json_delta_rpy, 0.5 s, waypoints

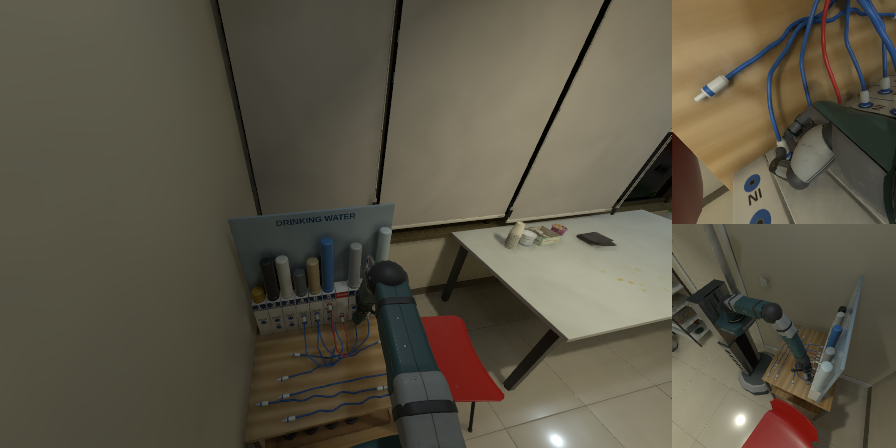R 649 -113 833, 45 -60 -67, -5 73 -69, 1, tips 19 34 106, 19 56 109, 6 44 62. Camera 27 155 1775, 83 -16 -54, -19 -98 0

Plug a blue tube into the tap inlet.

{"arm": {"position": {"x": 0.4, "y": -1.9, "z": 0.1}, "grip": 0.09, "thumb": {"thumb_x": -1.0, "thumb_y": -4.0, "thumb_z": 1.0}, "index": {"index_x": -1.5, "index_y": 8.7, "index_z": -1.0}, "middle": {"middle_x": 0.1, "middle_y": -0.9, "middle_z": 12.2}}}
